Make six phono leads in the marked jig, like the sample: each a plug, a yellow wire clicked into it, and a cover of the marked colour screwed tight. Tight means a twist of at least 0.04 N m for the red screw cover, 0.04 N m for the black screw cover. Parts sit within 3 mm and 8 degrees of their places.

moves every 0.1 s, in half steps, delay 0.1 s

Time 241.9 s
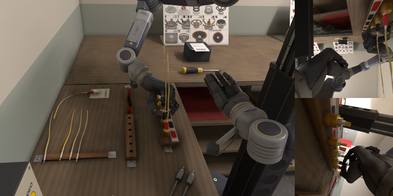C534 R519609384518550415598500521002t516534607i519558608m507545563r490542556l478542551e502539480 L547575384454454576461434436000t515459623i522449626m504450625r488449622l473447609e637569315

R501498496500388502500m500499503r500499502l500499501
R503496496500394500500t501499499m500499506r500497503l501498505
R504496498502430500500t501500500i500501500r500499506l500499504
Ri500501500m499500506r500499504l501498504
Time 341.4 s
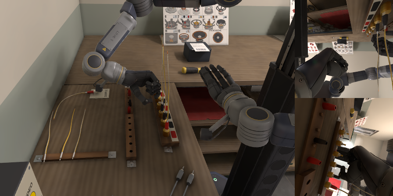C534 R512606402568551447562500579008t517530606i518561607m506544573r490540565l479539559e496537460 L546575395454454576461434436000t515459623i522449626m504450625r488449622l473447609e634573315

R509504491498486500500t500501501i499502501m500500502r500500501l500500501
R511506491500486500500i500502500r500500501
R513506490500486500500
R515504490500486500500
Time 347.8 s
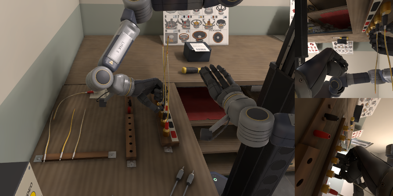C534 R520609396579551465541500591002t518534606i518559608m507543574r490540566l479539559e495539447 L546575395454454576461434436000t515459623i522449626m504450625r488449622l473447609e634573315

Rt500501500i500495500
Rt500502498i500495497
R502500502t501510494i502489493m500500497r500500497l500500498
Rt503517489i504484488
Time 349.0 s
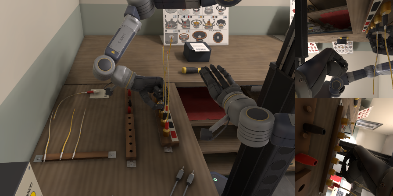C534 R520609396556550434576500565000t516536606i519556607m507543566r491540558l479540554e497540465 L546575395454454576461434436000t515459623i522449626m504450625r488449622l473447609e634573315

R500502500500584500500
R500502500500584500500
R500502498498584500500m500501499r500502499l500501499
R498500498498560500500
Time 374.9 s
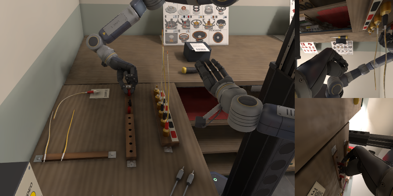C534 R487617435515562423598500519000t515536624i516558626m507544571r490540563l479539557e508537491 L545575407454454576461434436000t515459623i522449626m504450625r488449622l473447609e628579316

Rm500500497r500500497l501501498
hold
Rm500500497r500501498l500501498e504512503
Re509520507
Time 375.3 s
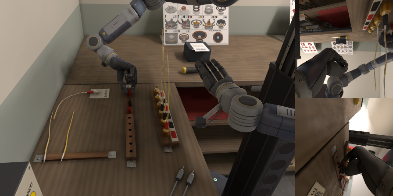C534 R487617435515562423598500519000t515536624i516557626m507544568r490540560l479540555e508537491 L545575407454454576461434436000t515459623i522449626m504450625r488449622l473447609e628579316

R502498500
R502490500r499501499e505506505
R502482500
R502476500
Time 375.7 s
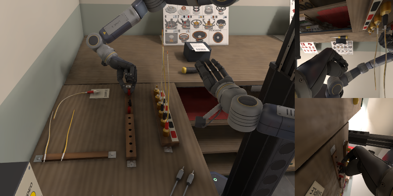C534 R487616435515562423598500519000t515536624i516557626m507544566r490541559l479541553e510540493 L545575407454454576461434436000t515459623i522449626m504450625r488449622l473447609e628579316

R502468498500502500500
R503454494500506500500
R504440487498510500500
R506422485498512500500
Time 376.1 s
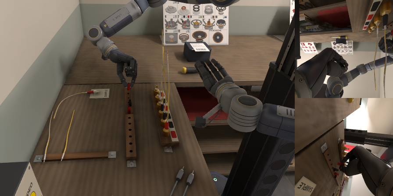C534 R487607434513562422599500516000t515536624i516557626m507544566r490541559l479541553e511536496 L545575407454454576461434436000t515459623i522449626m504450625r488449622l473447609e628579316

R508408481498514500500
R513396476498516498500
R519388473498516498500e530436529
R527382470496516500500e536428528 Le498498498
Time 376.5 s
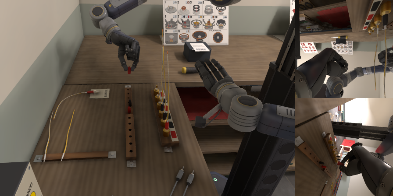C534 R489586429504561421600500505000t515536624i516557626m507544566r490541559l479541553e517525503 L545575407454454576461434436000t515459623i522449626m504450625r488449622l473447609e628579316

R532380470496516500500
R540380469496516499500e550452528
R545382470496514499500e553486534
R547390476498514500500e552496532
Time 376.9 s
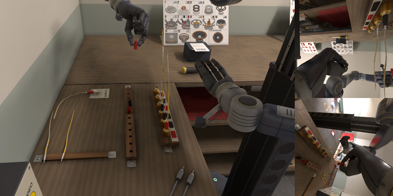C534 R496560423494559420600500493000t515536624i516557626m507544566r490541559l479541553e526510509 L545575407454454576461434436000t515459623i522449626m504450625r488449622l473447609e628578315

R552400477498516500500e552496528
R560420476496514500500e552504528
R564446478496512500500e545518525
R560486480496512499500e543524523
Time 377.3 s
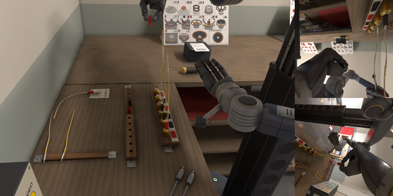C534 R507540418485559420598501481000t515536624i516557626m507544566r490541559l479541553e538509515 L545575407454454576461434436000t515459623i522449626m504450625r488449622l473447609e628578315

R548512484496510499500
R527512491498506500500
hold
hold
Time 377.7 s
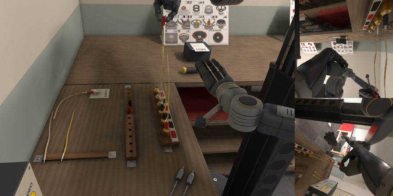C534 R515541415479557421597500475000t515536624i516557626m507544566r490541559l479541553e545512519 L545575407454454576461434436000t515459623i522449626m504450625r488449622l473447609e628579315

hold
hold
hold
R504500500
R504502501
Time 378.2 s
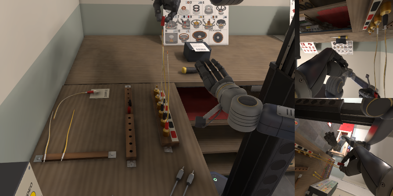C534 R515541415480557421597500475000t515536624i516557626m507544566r490541559l479541553e545512519 L545575407454454576461434436000t515459623i522449626m504450625r488449622l473447609e628578315

R504508501
R502512500
R502512498
R502514498
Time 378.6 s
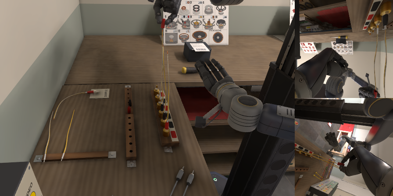C534 R515543416480557421597500475000t515536624i516557626m507544566r490541559l479541553e546513519 L545575407454454576461434436000t515459623i522449626m504450625r488449622l473447609e628578315

R502518500
R504520500
R508522499
R514528496
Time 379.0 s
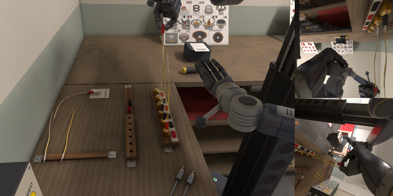C534 R515547415480557421597500475000t515536624i516557626m507544566r490541559l479541553e545515520 L545575407454454576461434436000t515459623i522449626m504450625r488449622l473447609e628578315

R518534496
R516534496
R510522497
hold
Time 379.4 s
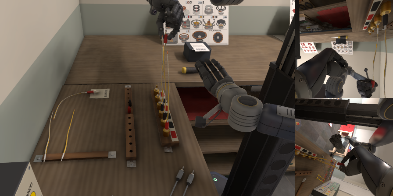C534 R518555415480557421597500475000t515536624i516557626m507544566r490541559l479541553e547519520 L545575407454454576461434436000t515459623i522449626m504450625r488449622l473447609e628578315

hold
hold
R500512498500488500500t502509497i501492497m500501499r500501499l500500499
R498530496500474500500m500501498r500501498l500501498
R493548493500460500500m500501498
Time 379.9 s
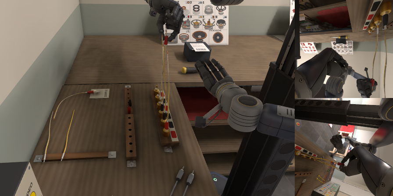C534 R518556415483557420598500479000t516536624i516557625m507544566r490542558l478541553e545520520 L545575407454454576461434436000t515459623i522449626m504450625r488449622l473447609e628578315

R489564491502450500500m500500498r500501498
R488576487504446500500
R490584485504446501500
R492586487502446502500
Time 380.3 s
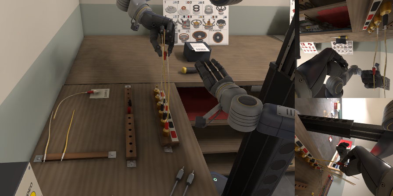C534 R517570413512558419599500514000t516536624i516557625m507545564r490543556l478542551e526527510 L545575407454454576461434436000t515459623i522449626m504450625r488449622l473447609e628578315

R494582487502444502500
R494574487502444502500
R493568489502446504500
R495554489502446504500e446508404
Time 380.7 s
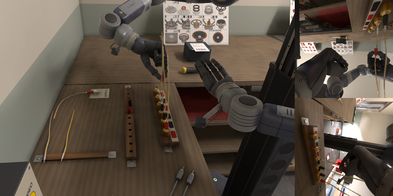C534 R516588411544558432584500554000t516537624i516557625m507545563r490543556l478542551e508536491 L545575407454454576461434436000t515459623i522449626m504450625r488449622l473447609e628578315

R497540490502446504500e447480396
R497532490502446504500t500508497i502491497e455460395
R497528492502446504500e467474397
R499526492502446502500e477478396
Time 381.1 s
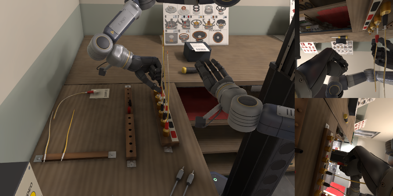C534 R515598410567560456555500584000t516536624i516557625m507545563r490543556l478542551e497533469 L545575407454454576461434436000t515459623i522449626m504450625r488449622l473447609e628578315

R499524492500448502500e486486407
R499520494500468502500
R502518500500490502500
R502516504
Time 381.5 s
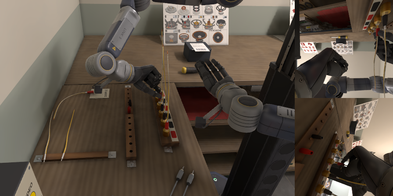C534 R515604409577561482523500597000t515536624i517557625m507545563r490543556l478542551e494531451 L545575406454454576461434436000t515459623i522449626m504450625r488449622l473447609e628578315

R502516504
R502516502
R504510501500508500500
R505502505500542500500
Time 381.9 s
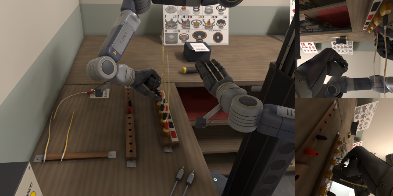C534 R515607409577561482522500597000t514536624i517557625m507545563r490543556l478542551e494533450 L545575407454454576461434436000t515459623i522449626m504450625r488449622l473447609e628578315

R507500511500580502500t503508498i500493498
R510500515500598502500t504510498i501492498
R512500515498602500500i501491497
R515498510498602498500t502509498
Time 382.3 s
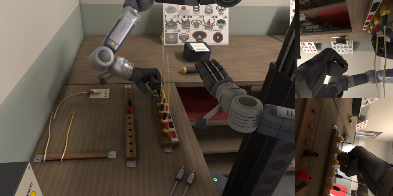C534 R516608409559562448566500575000t515536624i516558626m507545563r490543556l478542551e498534471 L545575407454454576461434436000t515459623i522449626m504450625r488449622l473447609e628578315

R517498506500600498500
R517498504500600500500
R516498500500600500500
R518498498500600500500
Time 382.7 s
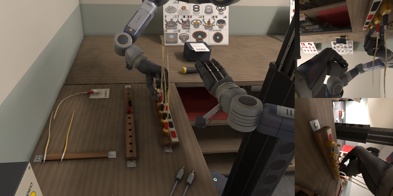C534 R517608410507562422600500509001t515535625i516557625m507545563r490543556l478542551e518535503 L545575407454454576461434436000t515459623i522449626m504450625r488449622l473447609e628578315

R515498494500600500500
R513500492500594500500e613514548
R513500492500586500500e592524527
R507498493498562500500e556518515
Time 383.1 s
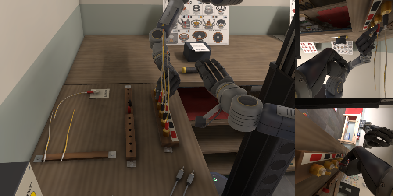C534 R517608410453562438580501440001t514535625i516557625m507545563r490543556l478542551e543537518 L545575407454454576461434436000t515459623i522449626m504450625r488449622l473447609e628579315

R503496496498528500500e521508505
Rt504509497i501493498
Rt502506498i500496499m500500501r500500501l500500501
Rm500500503r500499502l501499502
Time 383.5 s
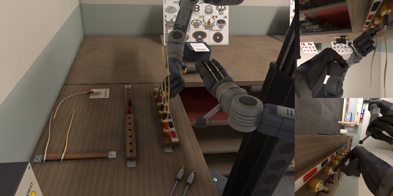C534 R518607409437562453560500420001t515535625i516557625m507545563r490543556l478542551e550540520 L545575407454454576461434436000t515459623i522449626m504450625r488449622l473447609e628579315

Rt501504499i500497499m500500502
R502498500t500502500i500498500m500500499r500500499l500500499
R502498500500496500500t500499500i501500500
R498498502500470500500t500498500i500501500e490498497
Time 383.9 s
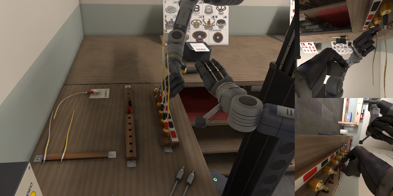C534 R518607410437562453560500420001t515535625i516559626m507545565r490542558l478541553e551539520 L545575407454454576461434436000t515459623i522449626m504450625r488449622l473447609e628579315

R493500505500438500500t501497500i500503500
R489498505500420500500t500496500i499504500
R489498505500410500500t500497500m500500501r500500501l500500501
R488500501500402500500m500498504r500499504l501498503
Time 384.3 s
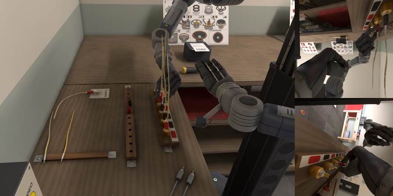C534 R517607410460561432586500449006t516532625i516561626m507545564r490542556l478541551e543540518 L545575407454454576461434436000t515459623i522449626m504450625r488449622l473447609e628579315

R488500500500400500500m499499507r500499503l501498505
R487500496502400500500m499500505r500498507l501499503
R489500493502400500500m500500503r500499505l500500502
R491500493502402500500i500500499m500500502r500499505l500500502e393482356
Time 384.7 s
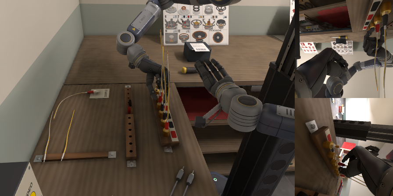C534 R516607410517561423598500522008t515530625i515563626m506543569r490541561l479539556e516540500 L545575407454454576461434436000t515459623i522449626m504450625r488449622l473447609e628579315

R493502491502402502500m500500502r500500502e415478349
R495502489500400502500m500500502l500500502e436486343
R494502487500400502500m500500502e458490346
R497500488502418502500m500500502l501500502e478482374
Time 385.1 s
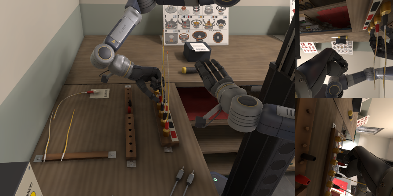C534 R516607409565561455557500582008t515530625i515563625m506543572r490540566l478539558e497537468 L545575407454454576461434436000t515459623i522449626m504450625r488449622l473447609e628578315

R501500496502458502500e492486433
hold
hold
hold
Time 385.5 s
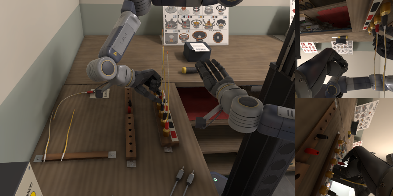C534 R516607409577561482523500597008t515530625i515563625m507543574r490540566l479539559e494534451 L545575406454454576461434436000t515459623i522449626m504450625r488449622l473447609e628578315

hold
hold
R502502500
hold
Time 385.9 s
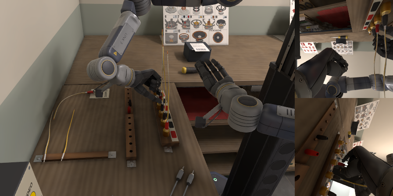C534 R516607409577561482523500597008t515530625i515563625m507543574r490540566l479539560e494534451 L545575407454454576461434436000t515459623i522449626m504450625r488449622l473447609e628578315

hold
hold
R500498502t499506500i500496501
hold
Rt500506500i501494500
